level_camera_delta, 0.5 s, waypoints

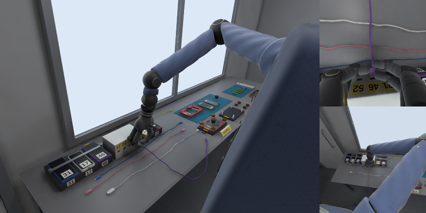R -81 657 877, -18 98 -4, -68 -15 -72, 6, tips 0 -17 159, 15 8 161, -15 15 160. Base. Camera 707, 2 44 90, 100 -4 0

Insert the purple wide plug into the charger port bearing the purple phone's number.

R493502505500499501494t500506497i500494497m500497499 B500500500
